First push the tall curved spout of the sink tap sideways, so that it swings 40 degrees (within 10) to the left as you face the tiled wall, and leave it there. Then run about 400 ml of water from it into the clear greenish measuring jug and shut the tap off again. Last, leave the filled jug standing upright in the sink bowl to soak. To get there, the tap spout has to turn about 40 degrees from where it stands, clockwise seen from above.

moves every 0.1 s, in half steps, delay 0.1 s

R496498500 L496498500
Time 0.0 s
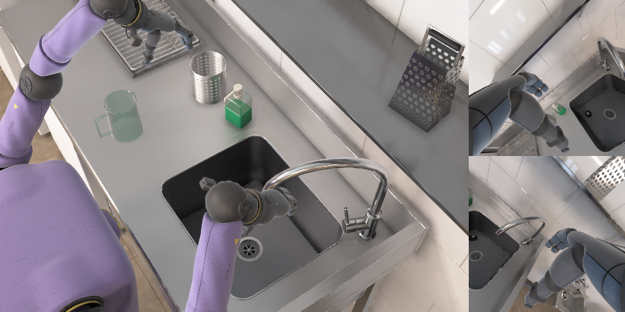C554 R502746389500600501586500552083t517489604i526592607m507592607e462752323 L453724484499600500414499448083t517511604i526408607m507408607e381733474

R498498504500498500500
R501500507501494498500 L496500500
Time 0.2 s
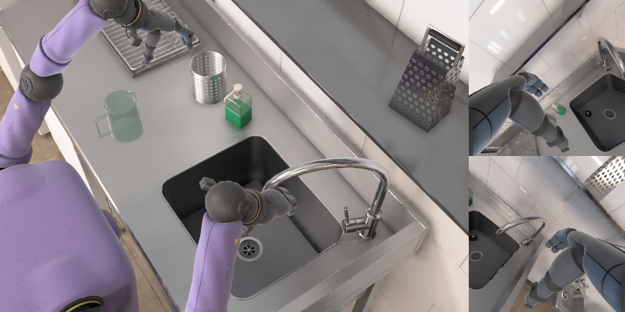C554 R502747389500600501585500552083t517489604i526592607m507592607e462752323 L453724483499600500414499448083t517511604i526408607m507408607e382734474

R506506516504488495500
R512512526507482494500
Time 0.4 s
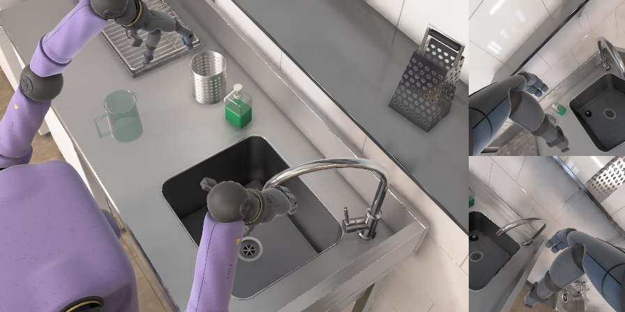C554 R503747390501600502583498555083t517489604i526592607m507592607e463753323 L453724484499600500414499448083t517511604i526408607m507408607e381733474

R517518534507474494500
R523520541508470493500
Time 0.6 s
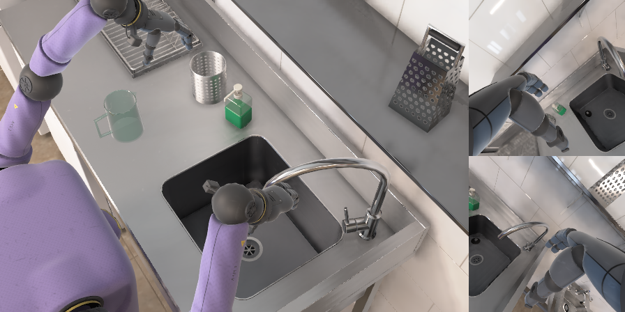C554 R505750394503600505577495563083t517489604i526592607m507592607e465755324 L453724484499600500414499448083t517511604i526408607m507408607e381733474

R525522545510468492500
R525524545510466492500
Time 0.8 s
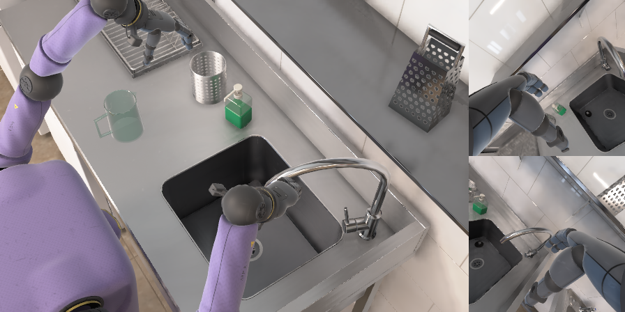C554 R508751398505600508571491569083t517489604i526592607m507592607e466756324 L453724484499600500414499448083t517511604i526408607m507408607e381733474

R525526545511466490500
R525530545511466490500
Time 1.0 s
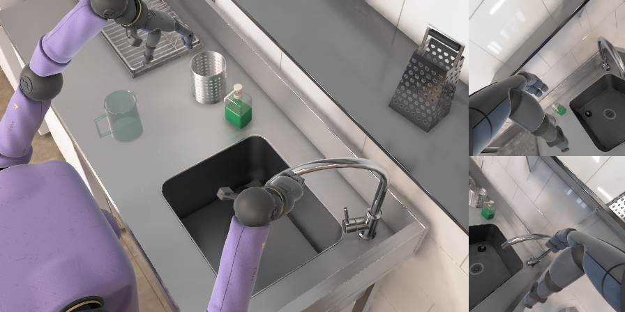C554 R512755404507599514559485580083t517489604i526592607m507592607e470761326 L453724484499600500414499448083t517511604i526408607m507408607e381733474

R524544544510466492500e523530513
R523562546510468492500
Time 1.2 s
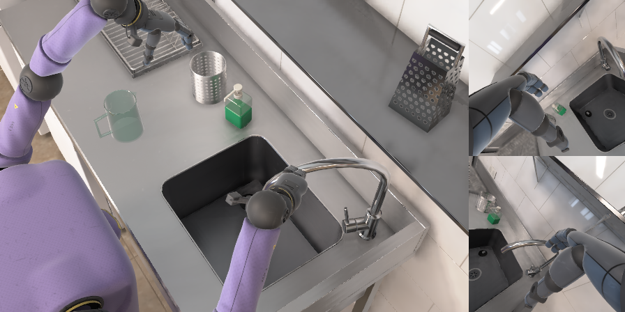C554 R514758408508598517550481584083t517489604i526592607m507592607e471762327 L453724484499600500414499448083t517511604i526408607m507408607e381733474

R519580540508474493500
R513592533504480495500
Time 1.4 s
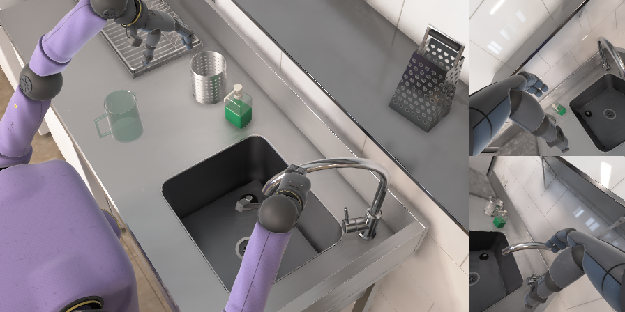C554 R517766413509597522540477589083t517489604i526592607m507592607e473766328 L453724484499600500414499448083t517511604i526408607m507408607e381733474

R505590522503488497500
R500580513503494499500e507534485
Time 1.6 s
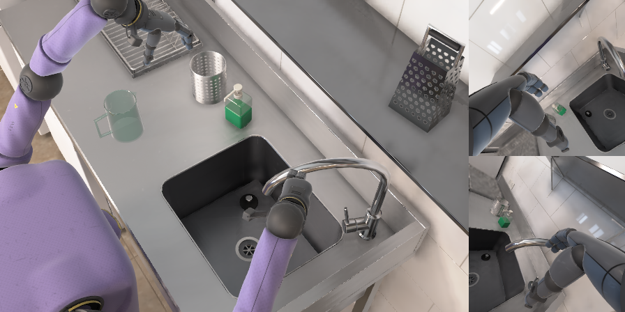C554 R519777416508597524533475591083t517489604i526592607m507592607e476772327 L453724484499600500414499448083t517511604i526408607m507408607e381733474

R497558507
R496536505
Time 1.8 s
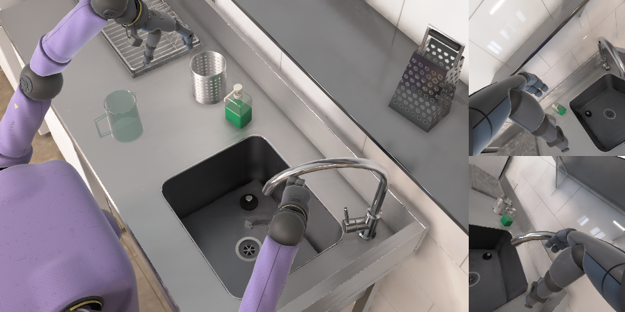C554 R519785417508597525532474591083t517489604i526592607m507592607e476776325 L453724484499600500414499448083t517511604i526408607m507408607e381733474

R496518505
R497504503
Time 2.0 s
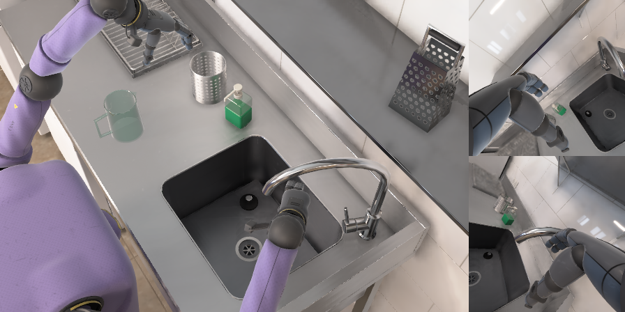C554 R519789418508597525532474591083t517489604i526592607m507592607e477778324 L453724484499600500414499448083t517511604i526408607m507408607e381733474

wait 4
R496496500
R495494502
hold
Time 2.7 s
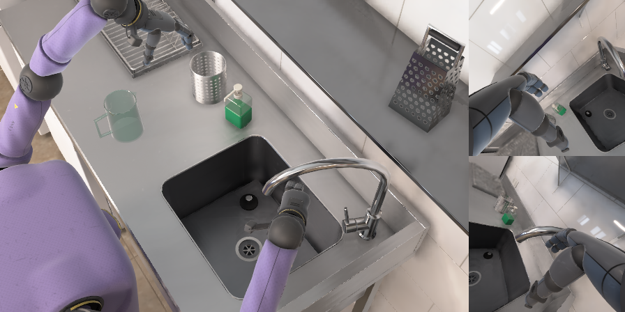C554 R519789418508597525532474591083t517489604i526592607m507592607e477778324 L453724484499600500414499448083t517511604i526408607m507408607e381733474

R496494500
hold
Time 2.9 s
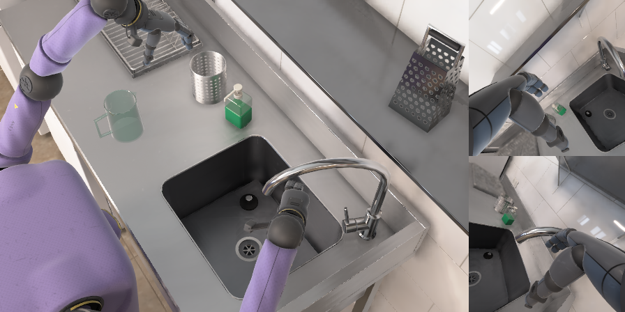C554 R518789418508597525532474591083t517489604i526592607m507592607e477778324 L453724484499600500414499448083t517511604i526408607m507408607e381733474

hold
R495498511
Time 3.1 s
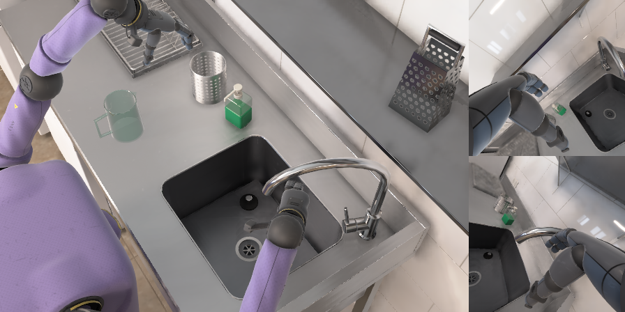C554 R518788418508597525532474591083t517489604i526592607m507592607e477778324 L453724484499600500414499448083t517511604i526408607m507408607e381733474

R494498522
R494498537501502498500
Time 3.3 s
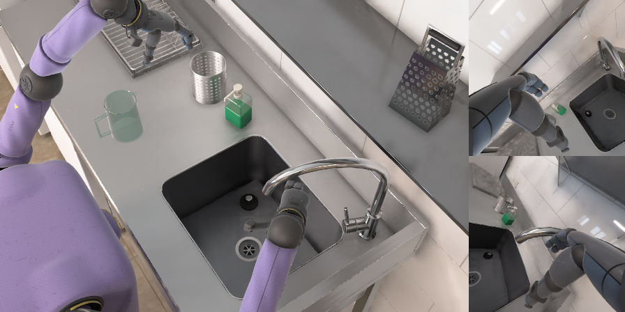C554 R518788418508597525532474591083t517489604i526592607m507592607e477778325 L453724483499600500414499448083t517511604i526408607m507408607e381733474

R491496549501506498500
R489498552500510500500
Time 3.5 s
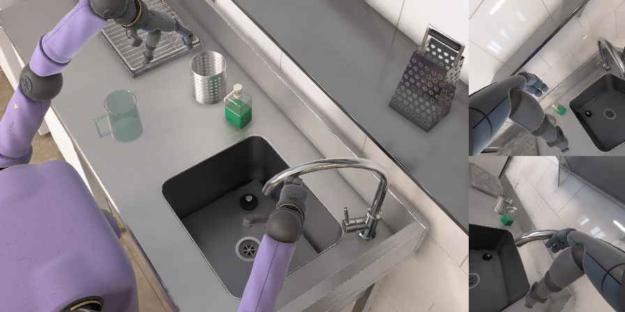C554 R518788422509596525532474591083t517489604i526592607m507592607e478777327 L453724483499600500414499448083t517511604i526408607m507408607e381733474

R489496557500512500500
R492496556498514499500
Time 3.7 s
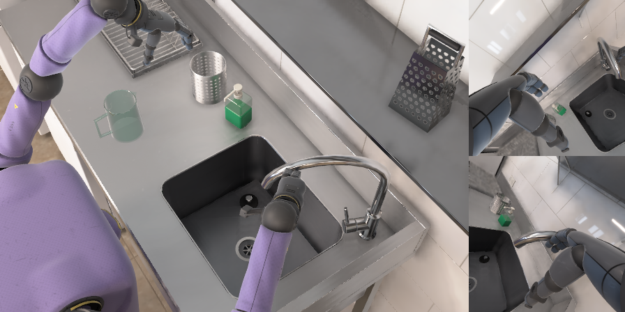C554 R517789428509596525536474590083t517489604i526591607m507591607e478776331 L453724483499600500414499448083t517511604i526408607m507408607e381733474

R494496557498514499500e501476549
R496496556501514498500
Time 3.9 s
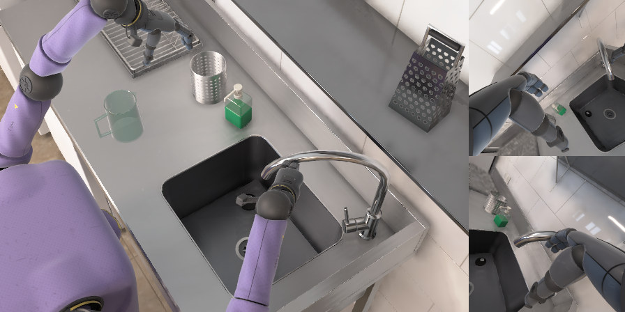C554 R517788434510597524540474588083t517489604i526591607m507591607e479774336 L453724484499600500414499448083t517511604i526408607m507408607e381733474

R497498554501514498500i500501500
R500498553500514500500
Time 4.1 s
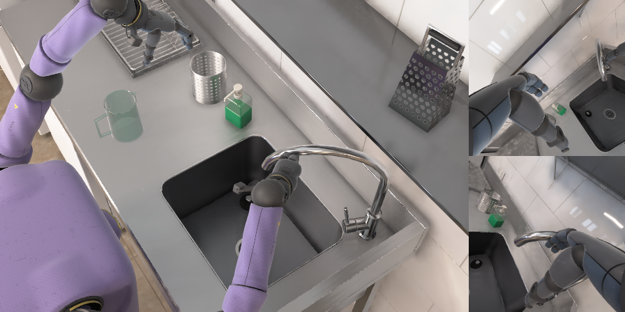C554 R517788441512597523546474585083t517489604i526591607m507591607e479771344 L453724484499600500414499448083t517511604i526408607m507408607e381733474

R503496554500514500500
R506496554500514500500
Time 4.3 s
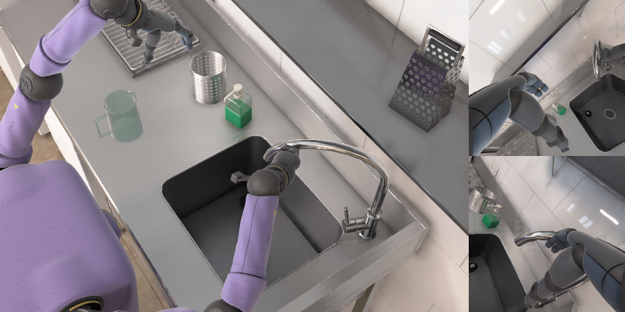C554 R517788447513597522550474582083t517489604i526591607m507591607e479769350 L453724484499600500414499448083t517511604i526408607m507408607e381733474

R509498553501514498500
R511498552501514498500i500502500
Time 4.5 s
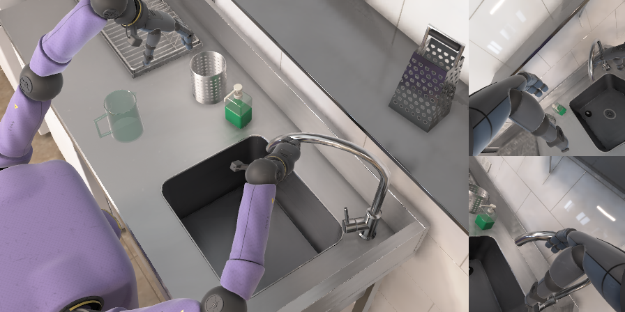C554 R518788451514597522554474580083t517489604i526591607m507591607e479769353 L453724484499600500414499448083t517511604i526408607m507408607e381733474

R512498550500514500500i500502499
R508496539500510500500
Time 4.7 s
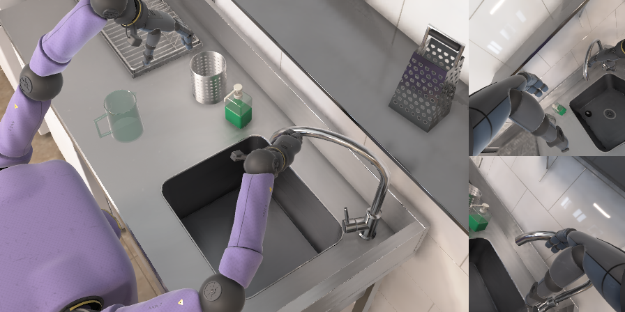C554 R519788457516597521558474577083t517489604i526591607m507591607e478768359 L453724484499600500414499448083t517511604i526408607m507408607e381733474

R506496525500506500500e491496538
R501498512501504498500
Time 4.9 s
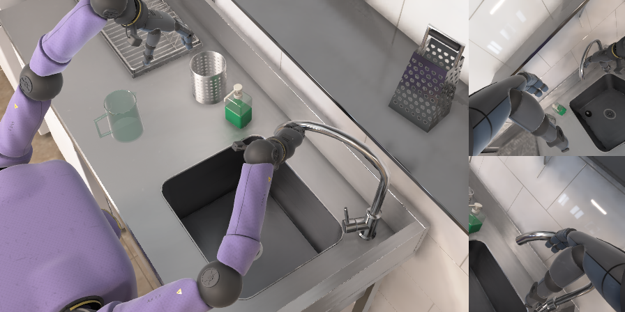C554 R521788462516597520561474575083t517489604i526592607m507592607e477768365 L453724484499600500414499448083t517511604i526408607m507408607e381733474

hold
hold
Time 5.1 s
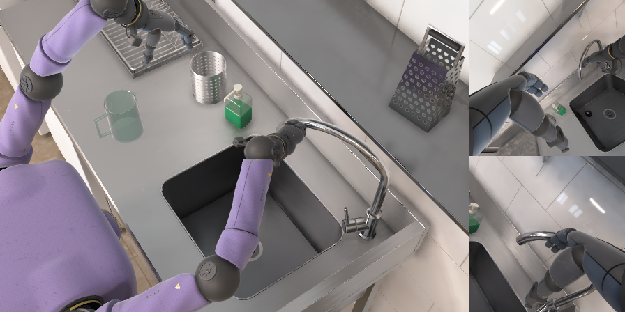C554 R521789463517596520562474574083t517489604i526592606m507592606e476767367 L453724484499600500414499448083t517511604i526408607m507408607e381733474

hold
R498496499i500502500
R497496497t500505501i500495500m500494500 L496500500t500495501i500506500m500506500
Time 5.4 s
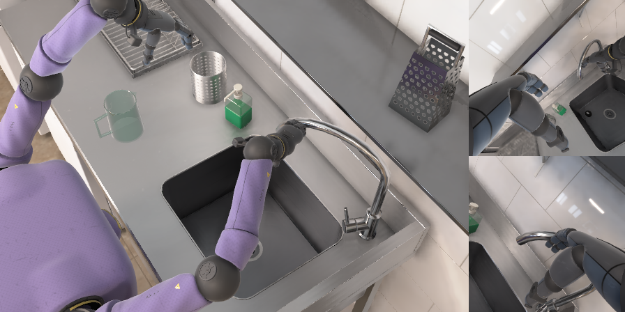C554 R521789463517596520562474574083t517489604i526592606m507592606e476767367 L453724484499600500414499448083t517511604i526408607m507408607e381733474

R496502489498498499500t500511501i500488500m500488500 L491506505501502498500t500489501i500512500m500512500
R494508480497498497500t500512501i500488500m500488500 L483514512501504498500i500512500m500512500
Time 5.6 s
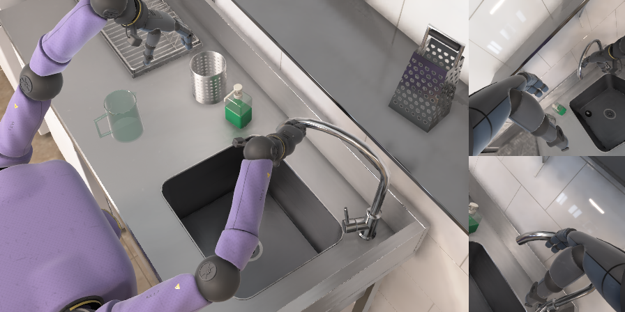C554 R521789463517596520562474574083t517492605i526590606m507590606e476767367 L453724484499600500414499448082t517508605i526411607m507411607e381733474

R491516467494498493500t500513500i500488500m500488500 L475524521499506497500t500487500i500512500m500512500
R489520457493496490500t500512500i500488500m500488500 L470534526500508496500t500488500i500512500m500512500
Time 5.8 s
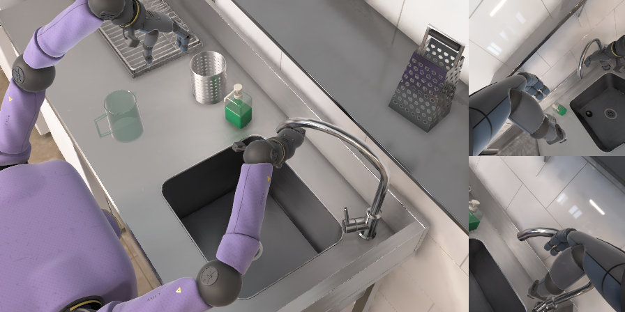C554 R521790460519596519561474575066t517500606i526581606m507581606e477767364 L451726486500600501413500450066t517501605i526419607m507419607e376732480

R492526455492494488500t500513500i500488500m500488500 L465540528501510494500t500493501i500504500m500502500
R501534456488492483500t500507500i500489500m500489500 L460550534501512494500t500497500i500501500m500501500e438526595
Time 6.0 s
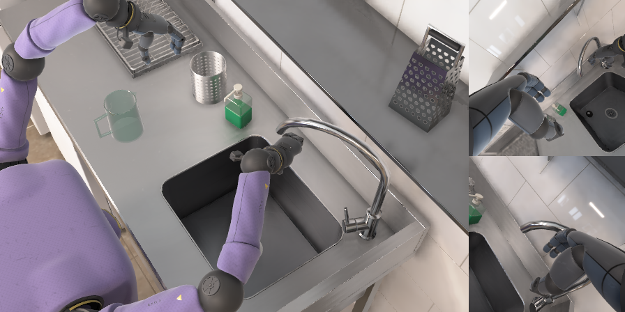C554 R520793455522596517558473577052t517507606i526574607m507574607e478767359 L448731489502600501412502453052t517494606i526426607m507426607e369732488

R506540459483490479500t500506500i500495500m500495500 L454560542501514494500t500493500i500505500m500502500e444546606
R515542472481488474500i500496500m500496500 L449568549501518494500t501479497i500515498m500509499e446562607
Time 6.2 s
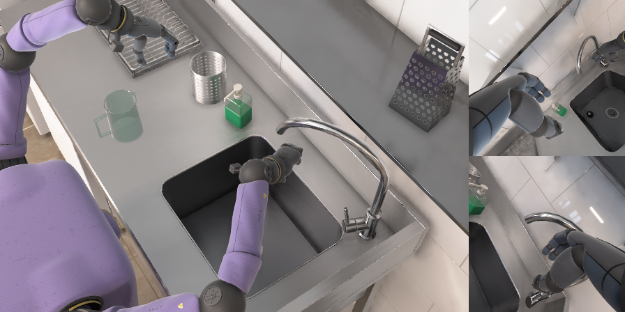C554 R521797450529595513554473580040t517512606i526568607m507568607e478768354 L444737493505600501410504457051t517492606i526425607m507425607e362734499

R524542487482488472500t500506499i500496499 L445572552502518492500t500499500i500502500m500502500e442574601
R529542494480488471500t500501500i500498500 L442574553502518492500t500504500i500501500m500501500
